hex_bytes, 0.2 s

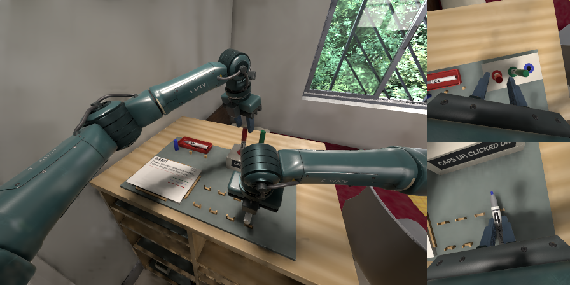R 102 380 273, 12 94 32, 92 2 -40, 14. L 104 254 483, 27 93 26, 67 1 -74, 38. Base. Camera 426, 0 55 83, 100 0 0

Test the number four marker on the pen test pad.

7F46636F98E772491DFF277070C6CB84380175EA6E800800800
